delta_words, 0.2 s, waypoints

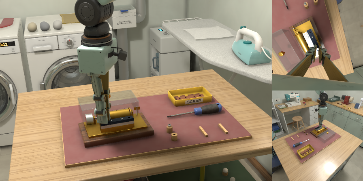R -123 554 1044, 0 100 0, -27 0 -96, 9. Camera 652, -1 41 91, 100 3 0

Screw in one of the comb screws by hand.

R tipaway 0 close 9
